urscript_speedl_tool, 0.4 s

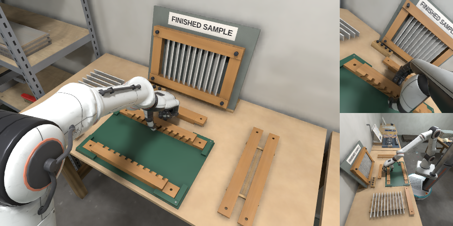R -48 694 636, 1 100 1, 51 -1 86, 50, tips 21 31 176, 33 102 178, 9 102 177, -14 57 93, -30 56 85. Base. Camera 736, 0 71 70, 100 0 0

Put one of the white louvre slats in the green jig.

speedl(in_tool([-0.001, 0.000, -0.063, 0.00, 0.00, 0.00]), a=5)
rq_move(162)
set_thumb([0.000, 0.000, 0.000])
set_index([0.000, 0.000, 0.000])
set_middle([0.000, 0.000, 0.000])
set_ring([0.000, 0.000, 0.000])
set_little([0.000, 0.000, 0.000])
set_base([0.000, 0.000, 0.000])
